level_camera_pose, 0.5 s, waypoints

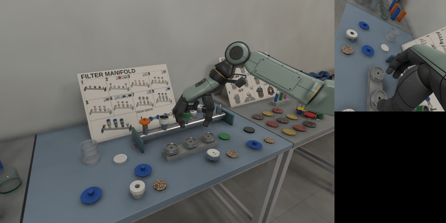R 94 332 601, -1 100 1, -100 -1 3, 62, tips 19 16 148, 31 97 150, 8 97 149, -13 48 80. Camera 473, 0 43 90, 100 0 0
R524583400499600501400499503062t500500500i500500500m500500500r500500500

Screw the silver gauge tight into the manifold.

R541592393500600500400500494063
